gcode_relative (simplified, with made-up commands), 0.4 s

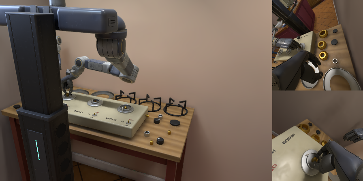R 308 219 110, -1 0 -100, 0 100 0, 6, tips 15 32 124, 15 61 126, 7 44 74, -10 40 66, -21 39 59. L 473 454 158, 15 8 -99, 85 49 17, 21, tips 15 -29 124, 23 -65 125, 6 -65 126, -10 -40 66, -21 -39 60. Base. Camera -706 -613 637, 87 32 -37, 36 -93 3

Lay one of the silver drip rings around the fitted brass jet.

T1 G91 G1 X-0.7 Y-0.1 Z-0.8 A-0.5 B-0.2 C-28.7 S0.0
T1 M100 (thumb) 1.7 13.6 -4.9
T1 M100 (index) 3.0 -16.1 -6.3
T1 M100 (middle) 0.1 0.5 -2.3
T1 M100 (ring) 0.0 0.0 -3.1
T1 M100 (little) 0.8 1.0 -2.1
T2 G91 G1 X0.0 Y0.0 Z0.0 A0.0 B0.0 C0.0 S21.0
